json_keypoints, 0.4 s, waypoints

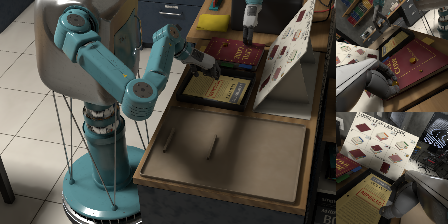R 436 -21 103, 2 33 -94, 100 -6 0, 37, tips 15 11 124, 15 82 126, 6 43 74. L 515 327 47, 0 0 -100, -14 99 0, 10, tips 16 -35 123, 24 -61 125, 6 -59 124. Base. Camera 806 -1446 1143, -27 73 -63, 95 30 -5
{"right": {"points": [433.4, -60.0, 216.1, 407.8, -19.1, 102.6, 464.4, -22.4, 102.8], "thumb": [15.4, 11.1, 124.4], "index": [15.4, 82.1, 125.7], "middle": [6.4, 43.5, 74.1]}, "left": {"points": [515.5, 326.1, 167.1, 513.2, 341.4, 47.1, 517.5, 311.6, 47.0], "thumb": [16.3, -34.9, 123.2], "index": [23.7, -60.8, 124.7], "middle": [5.8, -59.4, 124.2]}, "base": [0.0, 0.0, 0.000]}

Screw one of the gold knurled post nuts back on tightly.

{"right": {"points": [433.4, -60.3, 216.4, 408.0, -19.3, 103.0, 464.2, -22.6, 103.2], "thumb": [15.9, 11.0, 124.4], "index": [15.5, 82.6, 125.9], "middle": [6.3, 43.5, 73.7]}, "left": {"points": [517.0, 324.3, 166.8, 523.0, 332.1, 46.8, 509.3, 317.5, 46.8], "thumb": [16.7, -45.3, 119.8], "index": [22.7, -54.6, 122.6], "middle": [5.7, -55.8, 122.8]}, "base": [-0.1, 0.1, 0.000]}
